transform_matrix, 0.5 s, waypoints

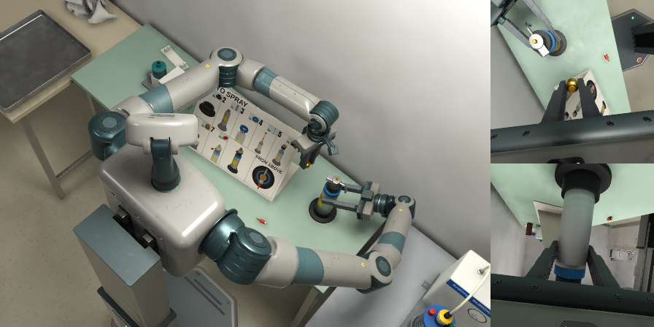R 584 -211 137, -32 89 -33, -94 -34 0, 57. L 550 -114 274, -1 1 -100, -98 22 1, 24. Base. Camera -309 -488 1761, 41 30 -86, 67 -74 7
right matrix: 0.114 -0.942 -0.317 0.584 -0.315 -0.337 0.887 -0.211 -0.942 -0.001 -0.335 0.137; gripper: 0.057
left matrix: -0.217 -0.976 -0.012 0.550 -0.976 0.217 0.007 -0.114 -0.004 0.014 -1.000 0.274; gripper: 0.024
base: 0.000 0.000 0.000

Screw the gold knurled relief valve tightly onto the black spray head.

right matrix: 0.115 -0.942 -0.316 0.585 -0.319 -0.336 0.886 -0.212 -0.941 -0.001 -0.339 0.136; gripper: 0.044
left matrix: -0.185 -0.983 -0.005 0.586 -0.983 0.185 0.002 -0.217 -0.001 0.005 -1.000 0.277; gripper: 0.010
